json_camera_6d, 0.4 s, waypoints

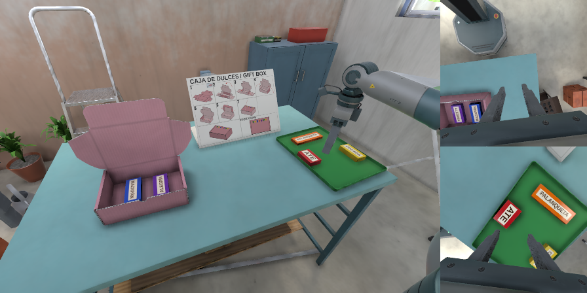R 415 -6 716, -1 80 60, 62 -47 63, 73. L -430 148 361, 0 80 60, -94 21 -28, 44. Base. Head -21 37. Camera 1314, 0 -80 -61
{"right": {"position": [0.415, -0.006, 0.716], "rotation": [-0.788, -0.373, 0.489, 0.615, -0.470, 0.633], "gripper": 0.073}, "left": {"position": [-0.430, 0.148, 0.361], "rotation": [0.351, 0.565, -0.747, -0.936, 0.211, -0.280], "gripper": 0.044}, "base": [0.000, 0.000, 0.000], "head": [-0.360, 0.650]}

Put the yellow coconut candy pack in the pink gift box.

{"right": {"position": [0.539, -0.019, 0.747], "rotation": [-0.317, -0.577, 0.753, 0.948, -0.193, 0.252], "gripper": 0.073}, "left": {"position": [-0.430, 0.148, 0.361], "rotation": [0.351, 0.564, -0.747, -0.936, 0.212, -0.280], "gripper": 0.044}, "base": [0.000, 0.000, 0.000], "head": [-0.360, 0.650]}
